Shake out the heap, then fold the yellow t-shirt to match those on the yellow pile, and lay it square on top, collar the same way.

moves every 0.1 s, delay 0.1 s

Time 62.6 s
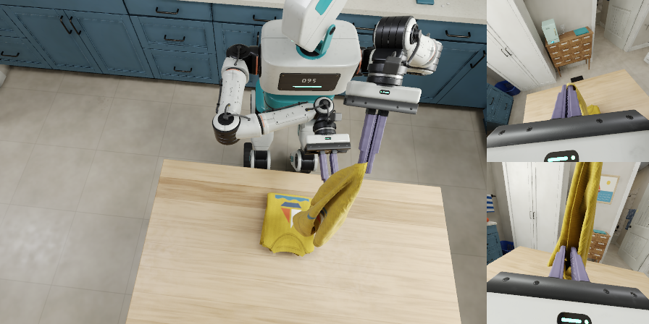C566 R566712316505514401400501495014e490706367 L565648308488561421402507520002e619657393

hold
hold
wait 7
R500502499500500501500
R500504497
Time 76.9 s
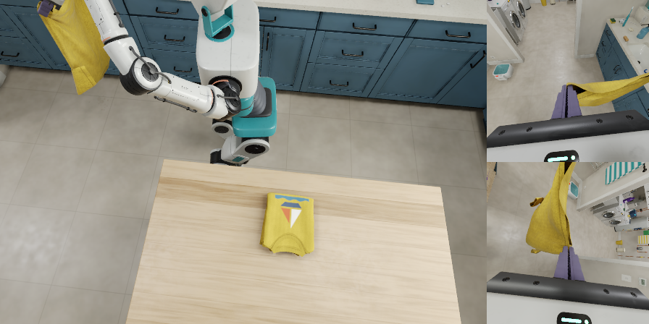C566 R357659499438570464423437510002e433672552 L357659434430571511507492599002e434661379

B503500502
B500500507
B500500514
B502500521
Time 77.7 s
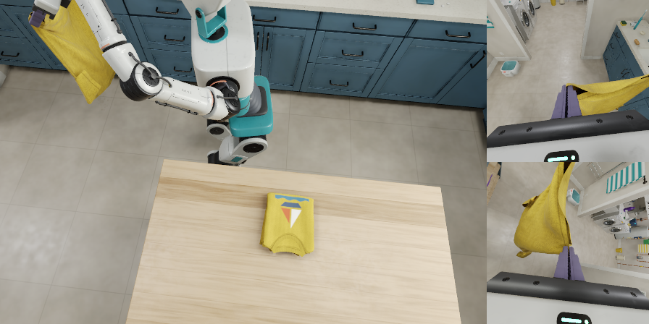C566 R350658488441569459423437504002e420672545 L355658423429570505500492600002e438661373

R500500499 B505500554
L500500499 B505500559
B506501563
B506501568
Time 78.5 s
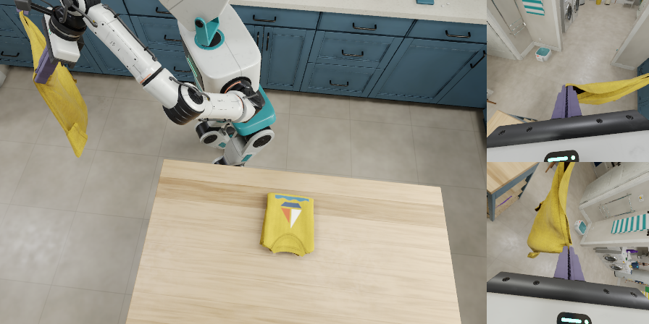C566 R344658428461569439427437474002e387672510 L374658370433570477460492592002e468661357

B507501582
R501499500500500501500 B508501582
B508500582
L500500500 B507500582
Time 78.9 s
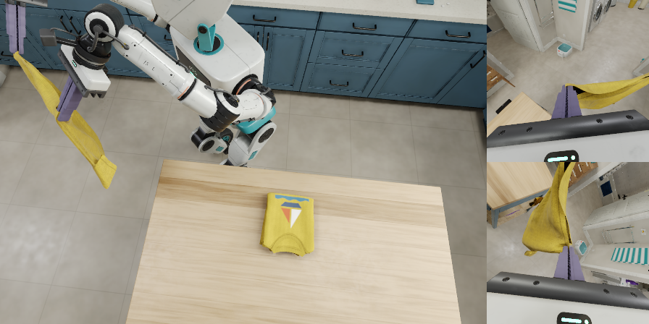C566 R352658391478569432436436456002e374672481 L396658342441570461439492579002e490661353

B507501581
B507501580
B507500578
B507500575
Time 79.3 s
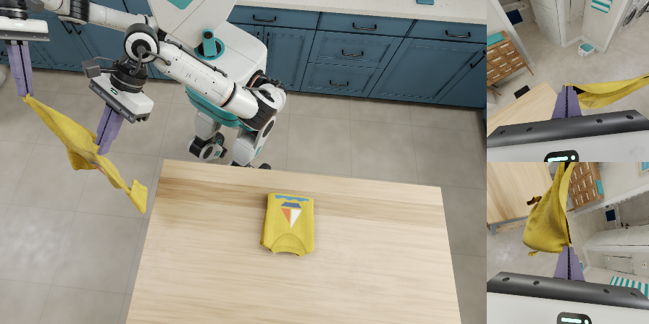C566 R367658361493569428448436443002e368672450 L420658323451570449423492564002e513661354

B506501571
B506501567
B506500562
B505500558
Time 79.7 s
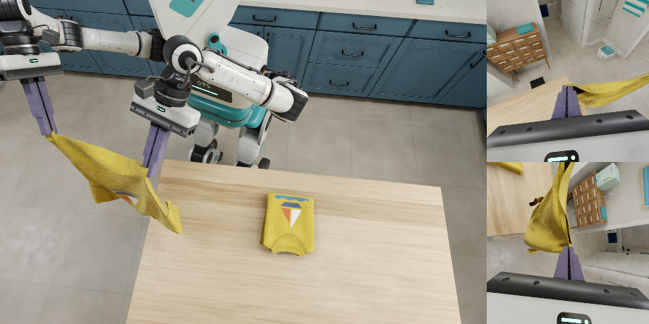C566 R392658332511569429464436432002e370672422 L453658308465570438410492542002e532661361

R499500501 B504500553
L500499501 B504500547
B504500540
L498500500 B503500534
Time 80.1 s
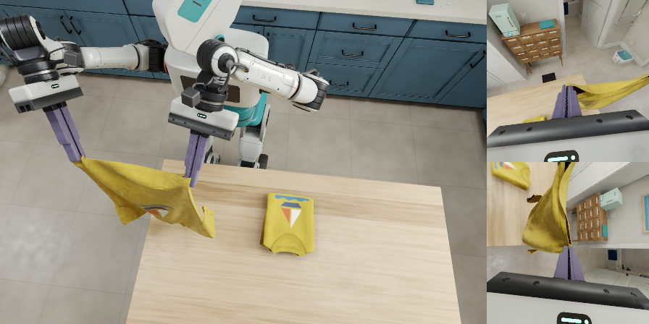C566 R411658317523569432475436427002e375672402 L476658304476570433404492527002e544661368

R499500500 B503500527
R499500501 B502500520
B501500513
R499500501 L499500500 B500500507
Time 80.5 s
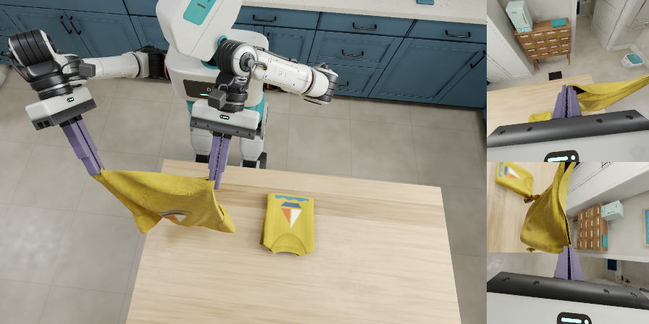C566 R422658310529569434482436425002e378672391 L487658302482570431402492518002e550661373

R499499501
hold
hold
hold
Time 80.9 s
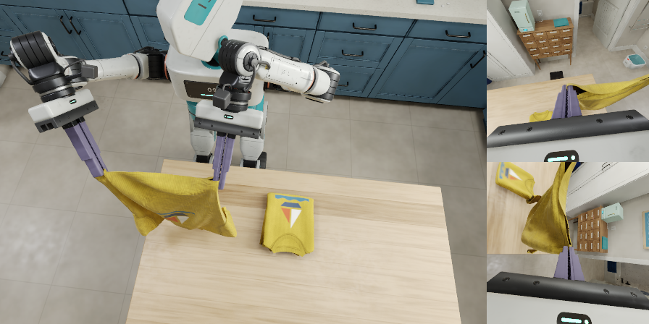C566 R424658309530569434483436425002e379672390 L489658302483570431402493517002e551661373

hold
hold
hold
hold
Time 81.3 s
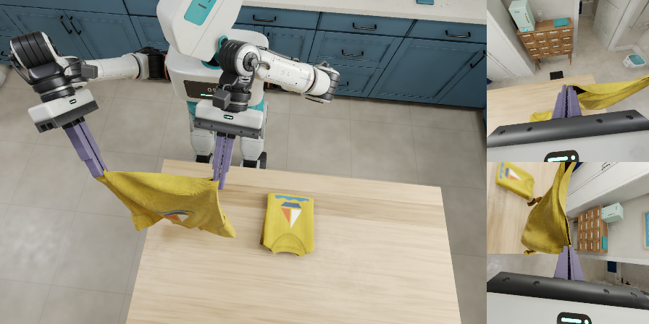C566 R424658309530569434483436425002e379672390 L489658302483570431402493517002e551661373

hold
hold
hold
hold
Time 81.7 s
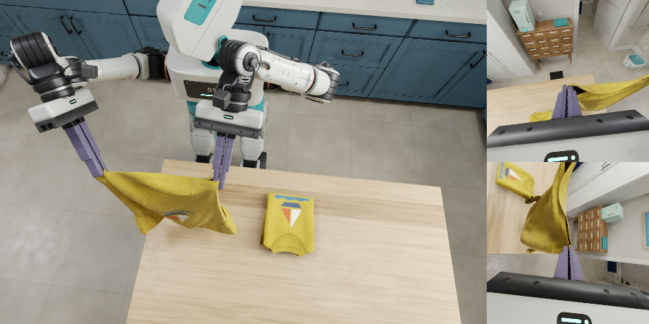C566 R424658309530569434483436425002e379672390 L489658302483570431402493517002e551661373

hold
hold
hold
hold
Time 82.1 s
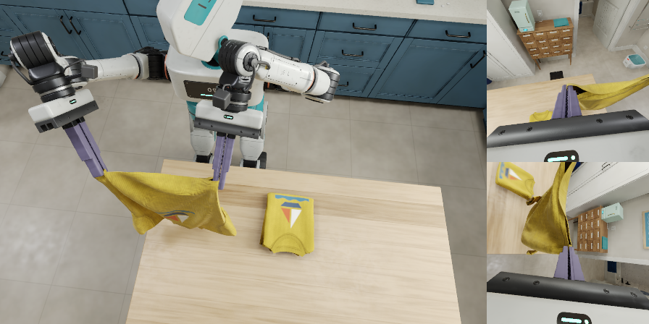C566 R424658309530569434483436425002e379672390 L489658302483570431402493517002e551661373

hold
hold
hold
hold
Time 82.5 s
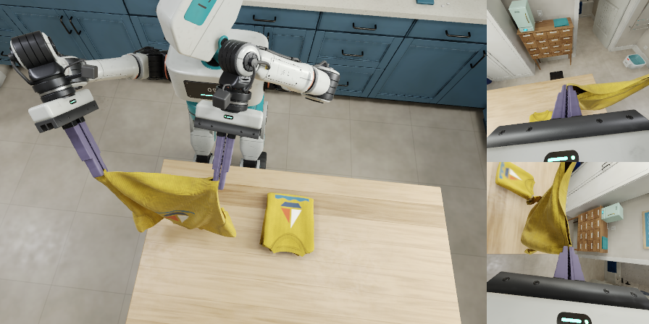C566 R424658309530569434483436425002e379672390 L489658302483570431402493517002e551661373

hold
hold
hold
hold
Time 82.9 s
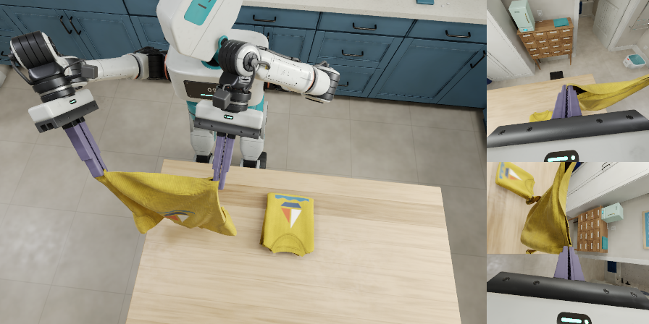C566 R424658309530569434483436425002e379672390 L489658302483570431402493517002e551661373

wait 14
R502503502501500500500 L503503502501500500500
R505506505502500501500 L507506505502500500500
R509509508503500502500 L511509508503500499500
R511511510504500502500 L514511510504500499500
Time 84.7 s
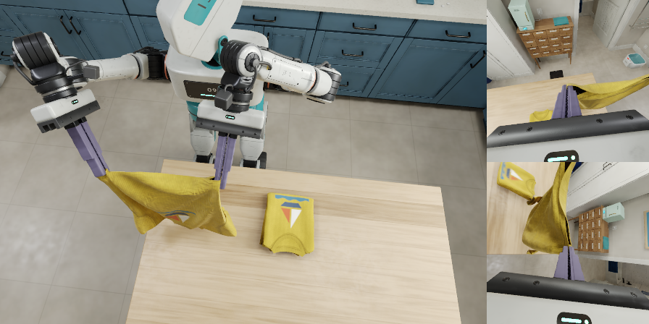C566 R425660310529570435483437424002e379673390 L490660303483571432402492517002e553661373

R511513511505500502500 L515513511504500499500
R511513511505500502500 L515513511504499499500
R511513511505500502500 L515513511505499499500
R511512511504500501500 L514512511505500499500
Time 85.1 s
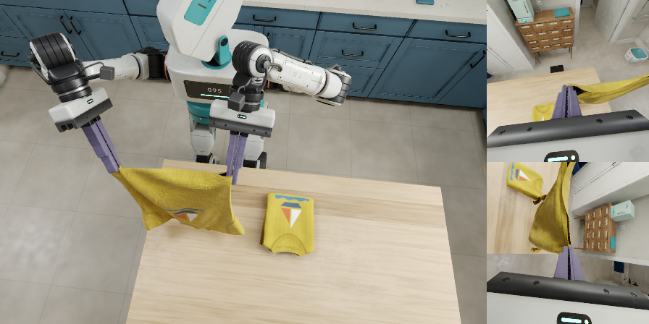C566 R429665315527575440484442420002e379673389 L496665308484575436402493516002e560663373

R509510509504499501500 L512510509504500499500
R506507506 L508507506502500499500
R503504503 L504504503501500499500
hold
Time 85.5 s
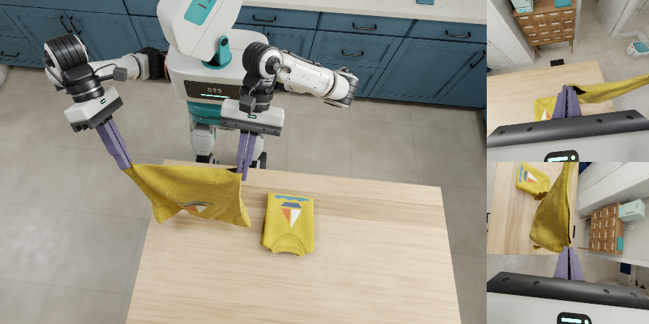C566 R433669319526579444486445417002e379674389 L501669312485578440402493516002e565665373

R500500500501500500500
hold
hold
hold
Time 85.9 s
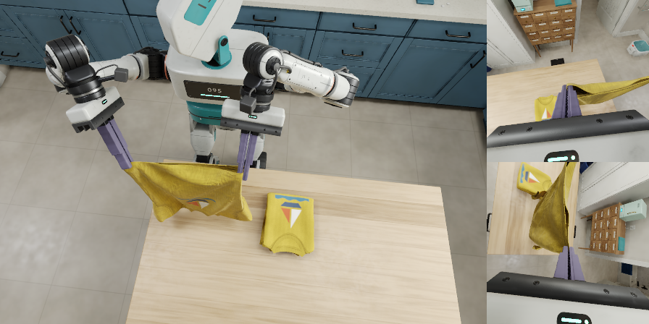C566 R434670319526579444486446417002e380674388 L502670312485579440401494516002e565665373

hold
hold
hold
hold
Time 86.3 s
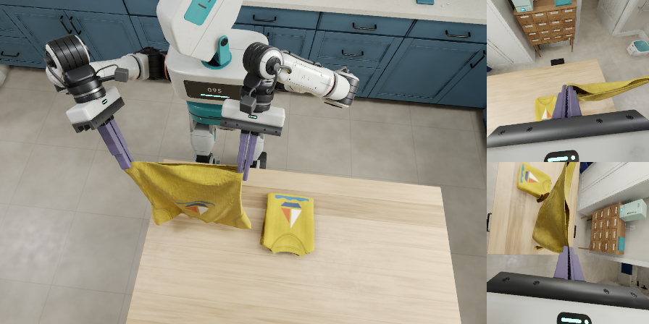C566 R434670319526579444486446417002e380674388 L502670312485579440401494516002e565665373

hold
hold
hold
hold
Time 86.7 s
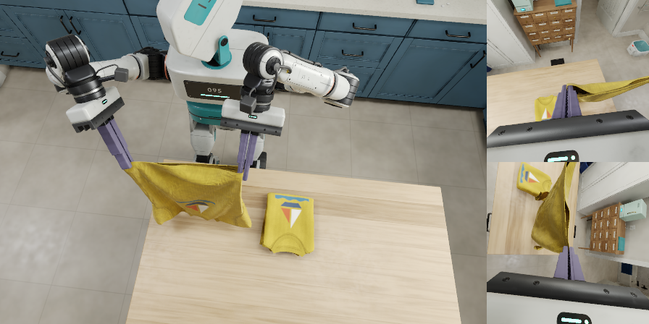C566 R434670319526579444486446417002e380674388 L502670312485579440401494516002e565665373

hold
hold
hold
hold
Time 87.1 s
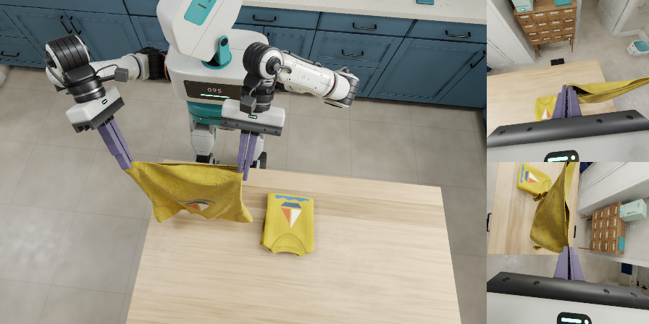C566 R433670319526579444486446417002e380674388 L502670312485579440401494516002e565665373

hold
hold
hold
hold
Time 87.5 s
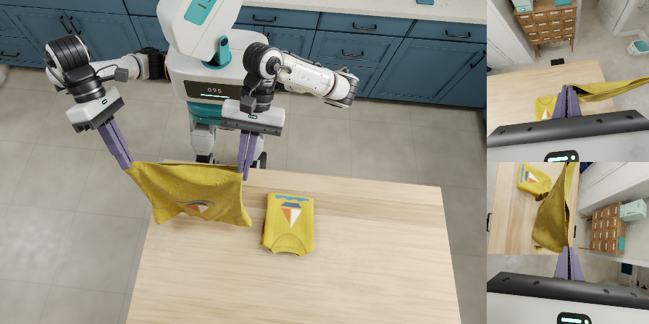C566 R433670319526579444486446417002e380674388 L502670312485579440401494516002e565665373

hold
hold
hold
hold
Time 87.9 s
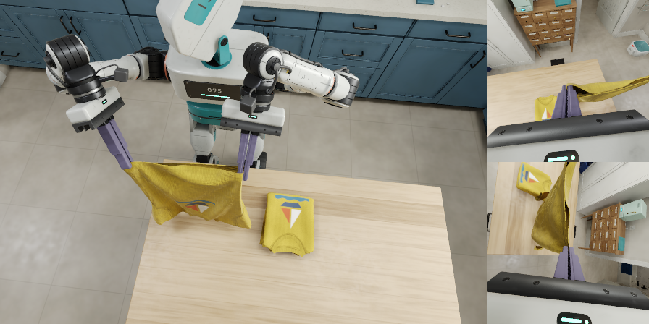C566 R433670319526579444486446417002e380674388 L502670312485579440401494516002e565665373

hold
hold
hold
hold
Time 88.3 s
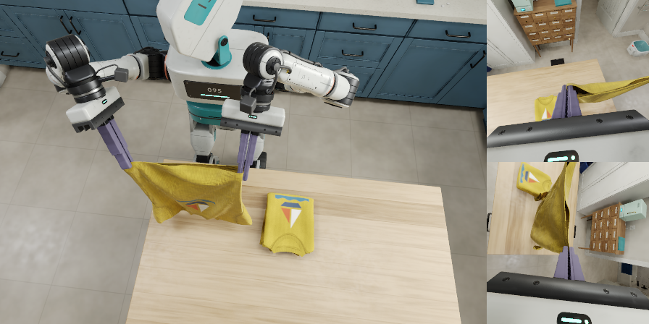C566 R433670319526579444486446417002e380674388 L502670312485579440401494516002e565665373

hold
hold
hold
hold
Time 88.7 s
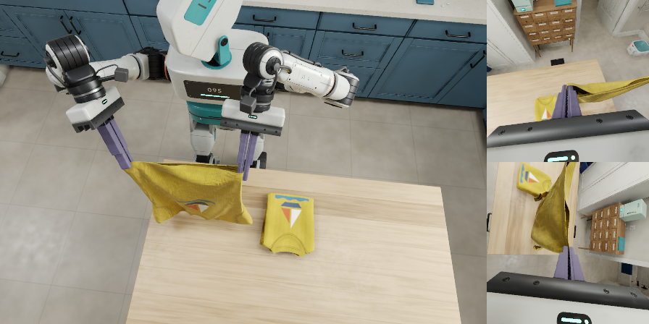C566 R433670319526579444486446417002e380674388 L502670312485579440401494516002e565665373

hold
hold
hold
hold
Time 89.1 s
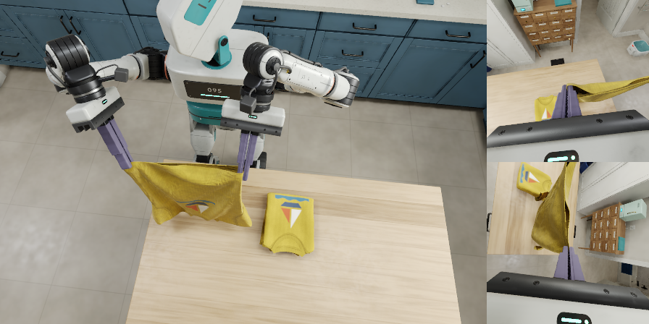C566 R433670319526579444486446417002e380674388 L502670312485579440401494516002e565665373

hold
hold
R497446476482501492500e503490506 L497447476481500505500e495488510
R494401456466501486500e509484508 L495402456466500509500e490482515
R494425471475500490500e507489505 L498425471474500507500
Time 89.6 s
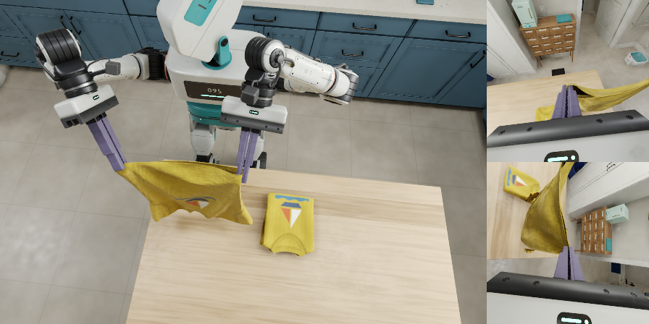C566 R433655312531566432481434427002e380672389 L501655305482566427402492517002e564663375

R499482494492501497500 L500481494492499502500
R505550528514501507500 L503549528515499496500
R506584551527500512500e484514501 L505584551528500492500e517514494
R500515511506499502500e498501501 L502515511506500498500e503502500
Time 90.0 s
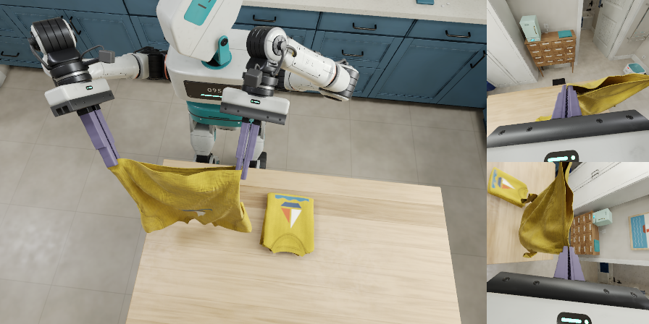C566 R433652312531562428479431431002e380671391 L501652305481563424402491517002e564662376

R495441465483499492500e514488499 L497441465482500505500e486489505
R499488493498500499500e505495499 L499488494498500501500e496497501
R504558536518501508500e489510500 L504558536519500495500e513511495
R501511507502500502500e496504501 L502511507503500499500e504503499
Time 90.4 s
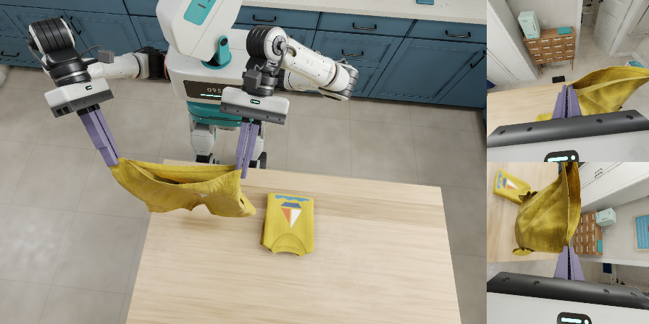C566 R433658316530568433481435426002e380670391 L501657309482568429402492517002e564662376

R495441465482499492500e513489499 L497442464481500505500e487490504
R498487494498500498500e505496499 L498488494497500501500e496497501
R505566541521501509500e487512500 L504567542522500494500e514512494
R504564540520500510500 L507564541522500494500
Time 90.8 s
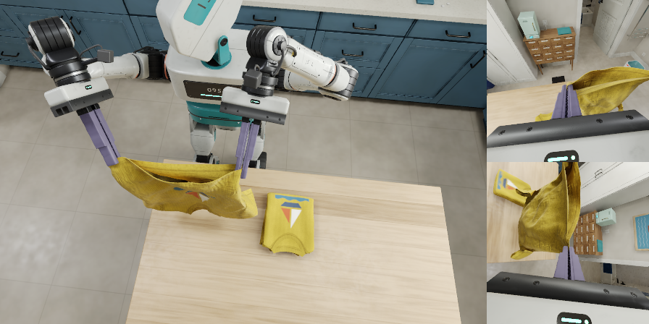C566 R433658316530568433481436426002e380670391 L501658309482568429402492517002e564662376

R500524517 L504524517
hold
R500501500501500500500
hold
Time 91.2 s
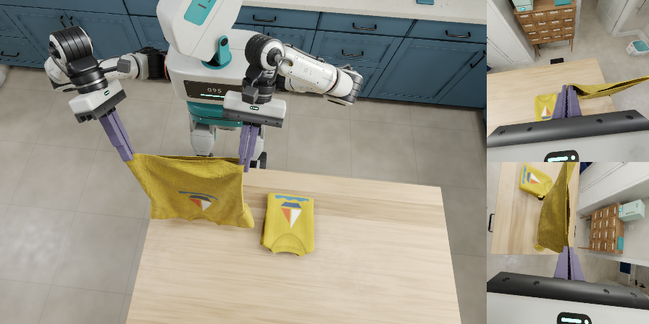C566 R434669324525578443486445418002e377674391 L502669317485579440401493516002e567665375

hold
hold
hold
hold
